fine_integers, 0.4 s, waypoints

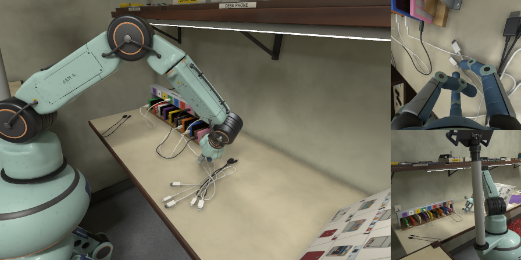R 481 -187 45, 19 59 -78, -23 -75 -62, 27, tips 0 29 103, 15 8 146, -15 9 147. Base. Camera 1 -731 536, 55 69 -46, 79 -62 1
48052,-18677,4452,-24472,3662,-1333,2682,0,2888,10257,1536,829,14642,-1549,893,14666,0,0,0

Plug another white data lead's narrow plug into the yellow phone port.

47390,-16954,1997,-24406,3932,-1406,2734,0,2958,10252,1558,833,14647,-1543,894,14659,-16,-1,0
